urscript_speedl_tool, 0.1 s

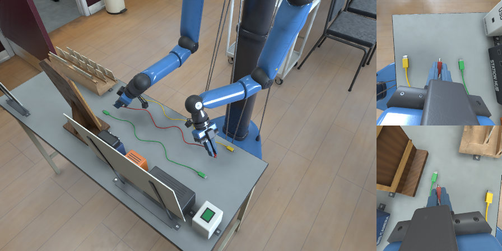R -349 966 939, -63 76 16, 24 -1 97, 11. L 95 966 657, 35 83 -44, -79 1 -61, 11. Base. Camera 1035, -1 77 64, 100 1 0

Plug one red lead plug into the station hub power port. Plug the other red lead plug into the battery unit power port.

speedl(in_tool([-0.029, -0.121, -0.048, 0.40, 0.01, -0.48]), a=5) # right
rq_move(255) # right
speedl(in_tool([0.015, 0.108, -0.010, -0.35, -0.02, 0.58]), a=5) # left
rq_move(255) # left
set_base([0.000, 0.000, 0.00])
